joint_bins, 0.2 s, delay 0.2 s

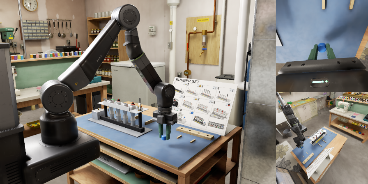R joints 21 52 94 0 34 -27, 478 -226 63, 0 0 -100, 11 -99 0, 27. Torso joints 479. Base. Camera -365 -853 524, 71 67 -22, 68 -73 -2

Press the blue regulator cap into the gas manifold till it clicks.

113 111 134 127 138 133 48 128 128 128 128
